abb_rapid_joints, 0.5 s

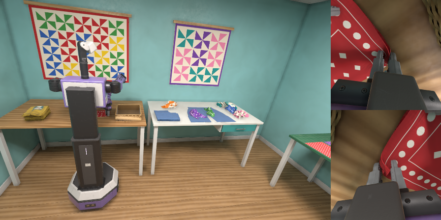R joints 98 12 37 82 98 48 0, 509 -112 14, 1 -1 -100, -70 72 -1, 22. L joints 85 -14 55 75 75 67 -154, 379 -121 14, 2 2 -100, -71 -70 -3, 13. Torso joints 833. Base. Camera -1437 -383 881, 89 -22 -39, -20 -98 9
T_ROB_R: MoveAbsJ [98.1,11.7,36.8,81.9,98.2,48.4,0.2], vmax, fine, tool0;
T_ROB_R: g_MoveTo 22.4;
T_ROB_L: MoveAbsJ [84.9,-13.8,55.0,75.0,74.6,67.2,-153.9], vmax, fine, tool0;
T_ROB_L: g_MoveTo 13.3;
Set_torso [832.6];
Set_base [0.0,0.0,0.0];

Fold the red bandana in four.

T_ROB_R: MoveAbsJ [100.7,4.8,32.3,84.9,90.8,46.4,14.8], vmax, fine, tool0;
T_ROB_R: g_MoveTo 13.8;
T_ROB_L: MoveAbsJ [83.0,-10.0,56.7,74.4,77.4,65.0,-158.8], vmax, fine, tool0;
T_ROB_L: g_MoveTo 6.3;
Set_base [-0.2,0.0,0.0];
